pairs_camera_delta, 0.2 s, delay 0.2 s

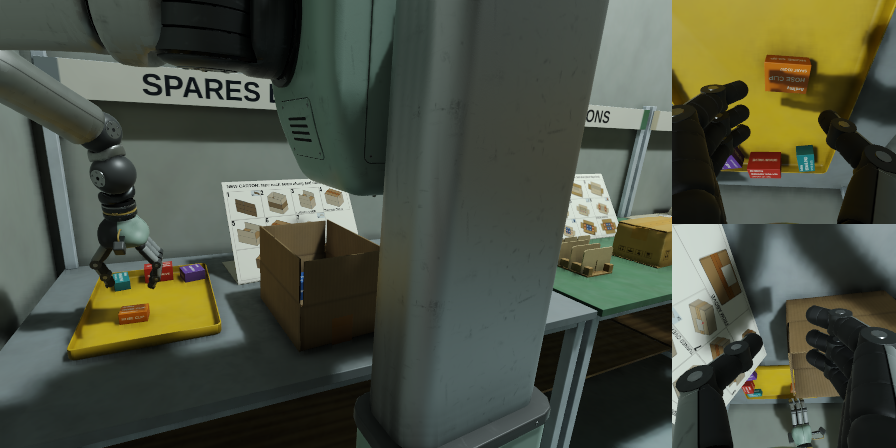R 73 -100 997, -20 96 17, 44 25 -86, 40, tips 0 -29 145, 23 28 147, 0 28 147, -23 28 147. L -442 117 787, -8 91 40, -94 6 -33, 64, tips 0 42 145, 23 -40 147, 0 -40 147, -23 -40 147. Base. Camera 1247, 3 -97 -25

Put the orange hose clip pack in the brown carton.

R: position x=+0 y=+0 z=+0 grip=+1 thumb thumb_x=+0 thumb_y=+0 thumb_z=+0 index index_x=+0 index_y=+0 index_z=+0 middle middle_x=+0 middle_y=+0 middle_z=+0 ring ring_x=+0 ring_y=+0 ring_z=+0 | L: position x=+0 y=+16 z=+2 rotation rx=+0.0 ry=-0.5 rz=-0.1 grip=+1 thumb thumb_x=+0 thumb_y=+0 thumb_z=+0 index index_x=+0 index_y=+0 index_z=+0 middle middle_x=+0 middle_y=+0 middle_z=+0 ring ring_x=+0 ring_y=+0 ring_z=+0 | base forward=+0 left=+0 turn_left=+0.0
